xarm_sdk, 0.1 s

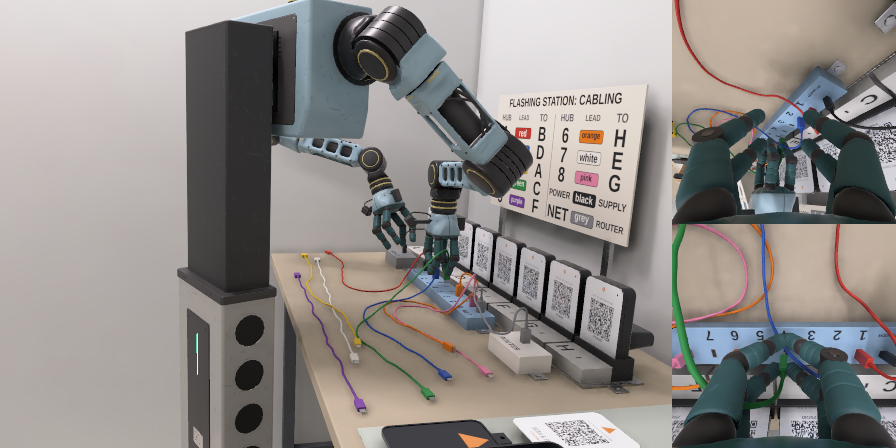R 409 -57 74, 0 0 -100, 40 91 0, 0, tips 19 -3 130, 19 6 132, -19 8 130, -19 -10 131. L 413 91 113, 5 -50 -87, 100 10 0, 38, tips 18 27 131, 19 -27 131, -19 -27 131, -19 27 131. Base. Camera -546 -959 407, 58 80 -18, 81 -58 3
right.set_servo_cartesian([408.7, -56.7, 73.7, -179.9, 0.0, 156.2])
right.set_gripper_position(0)
right.move_thumb(18.5, -3.1, 129.9)
right.move_index(18.6, 5.8, 131.9)
right.move_middle(-18.6, 8.0, 130.4)
right.move_ring(-18.6, -10.3, 130.9)
left.set_servo_cartesian([413.3, 91.2, 112.7, -179.8, 29.9, 95.7])
left.set_gripper_position(293)
left.move_thumb(18.2, 27.4, 131.0)
left.move_index(18.6, -27.3, 131.1)
left.move_middle(-18.6, -27.1, 131.0)
left.move_ring(-18.6, 27.4, 131.0)
base.move(0.0, 0.0, 0.0)

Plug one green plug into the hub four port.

right.set_servo_cartesian([412.9, -54.9, 69.6, -179.5, -0.4, 156.1])
right.move_thumb(18.5, 23.4, 112.5)
right.move_index(18.6, -35.8, 97.5)
right.move_middle(-18.6, -30.0, 100.8)
right.move_ring(-18.6, 29.0, 101.2)
left.set_servo_cartesian([413.3, 91.3, 112.6, -179.8, 29.8, 95.7])
left.set_gripper_position(292)
left.move_thumb(18.2, 26.9, 131.0)
left.move_index(18.6, -26.8, 131.0)
left.move_middle(-18.6, -26.8, 131.2)
left.move_ring(-18.6, 27.2, 130.9)
